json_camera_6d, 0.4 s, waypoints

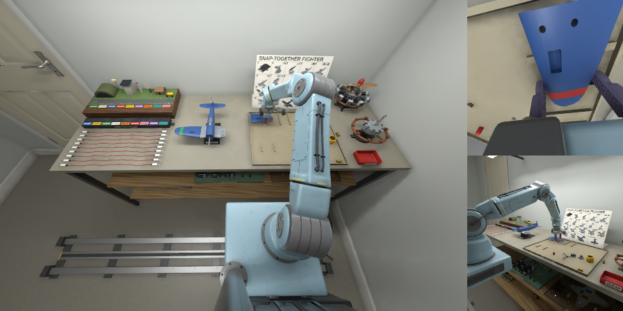R 191 -210 953, 0 53 85, -5 -85 53, 66. Base. Camera 722, 0 -53 -85
{"arm": {"position": [0.191, -0.210, 0.953], "rotation": [-0.999, 0.044, -0.025, -0.051, -0.849, 0.525], "gripper": 0.066}, "base": [0.000, 0.000, 0.000]}

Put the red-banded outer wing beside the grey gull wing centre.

{"arm": {"position": [0.191, -0.222, 0.933], "rotation": [-0.999, 0.044, -0.026, -0.051, -0.845, 0.532], "gripper": 0.057}, "base": [0.000, 0.000, 0.000]}
